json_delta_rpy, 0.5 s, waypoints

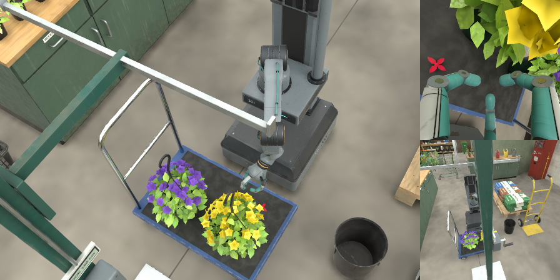R 481 80 338, 64 -24 -73, 8 -92 38, 36, tips 0 -27 132, 22 13 133, -23 13 132. Camera 1294 699 2433, -39 -37 -84, -55 83 -12

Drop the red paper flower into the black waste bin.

{"arm": {"position": {"x": -35.1, "y": 86.2, "z": -84.1}, "rotation": {"roll": 10.9, "pitch": 24.2, "yaw": 17.0}, "thumb": {"thumb_x": 0.0, "thumb_y": 0.1, "thumb_z": 0.0}, "index": {"index_x": -0.2, "index_y": -0.3, "index_z": 0.1}, "middle": {"middle_x": -0.8, "middle_y": -0.8, "middle_z": 0.0}}}
